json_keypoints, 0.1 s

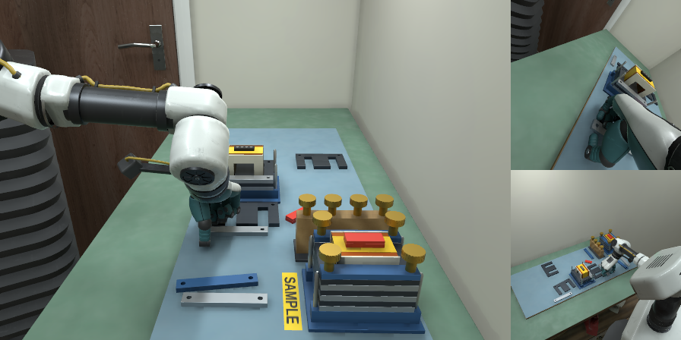R 364 -545 6, 0 0 -100, 48 87 0, 15, tips 17 26 106, 18 68 107, 6 44 74, -10 40 66, -21 39 60. Base. Camera 168 -1111 398, 41 81 -41, 89 -46 -1
{"arm": {"points": [363.9, -545.2, 126.3, 355.6, -560.8, 6.3, 372.7, -529.9, 6.3], "thumb": [16.9, 25.5, 106.4], "index": [17.5, 67.8, 107.1], "middle": [6.1, 43.7, 74.0], "ring": [-9.9, 40.4, 65.9], "little": [-20.9, 39.2, 59.5]}, "base": [0.0, 0.0, 0.000]}

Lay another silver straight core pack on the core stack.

{"arm": {"points": [363.4, -545.3, 124.7, 356.8, -557.9, 4.7, 370.3, -533.4, 4.7], "thumb": [16.9, 30.5, 106.5], "index": [17.5, 63.0, 107.5], "middle": [6.4, 43.8, 73.9], "little": [-20.6, 39.2, 59.7]}, "base": [0.1, 0.0, 0.000]}
